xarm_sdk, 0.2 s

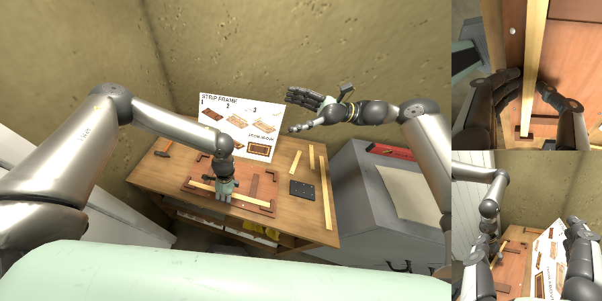R 549 -177 376, 8 99 -7, 98 -6 17, 126, tips 0 -75 145, 23 74 147, 0 74 147, -23 74 147. L 393 21 34, -2 -6 -100, 98 -22 -1, 29, tips 0 25 144, 23 -20 145, 0 -22 146, -23 -22 147. Base. Head 5 52. Camera 130 4 679, 62 5 -79, 8 -100 0
right.set_servo_cartesian([549.1, -177.1, 375.6, 112.2, -79.5, 153.8])
right.set_gripper_position(850)
right.move_thumb(0.0, -75.3, 145.1)
right.move_index(23.0, 73.6, 146.7)
right.move_middle(0.0, 73.6, 146.7)
right.move_ring(-23.0, 73.6, 146.7)
left.set_servo_cartesian([393.3, 20.5, 33.6, -179.6, 3.9, 77.3])
left.set_gripper_position(197)
left.move_thumb(0.0, 25.2, 144.2)
left.move_index(23.0, -19.9, 144.9)
left.move_middle(0.0, -21.8, 146.2)
left.move_ring(-23.0, -21.8, 146.7)
base.move(0.0, 0.0, 0.0)
head.move(4.7, 51.6)

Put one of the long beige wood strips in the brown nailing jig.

right.set_servo_cartesian([549.2, -177.0, 375.5, 112.4, -79.4, 153.6])
left.set_servo_cartesian([393.0, 20.8, 31.5, -179.4, 4.0, 77.3])
left.set_gripper_position(280)
left.move_thumb(0.0, 33.0, 145.3)
left.move_index(23.0, -32.3, 146.9)
left.move_middle(0.0, -25.5, 146.3)
left.move_ring(-23.0, -26.3, 146.7)
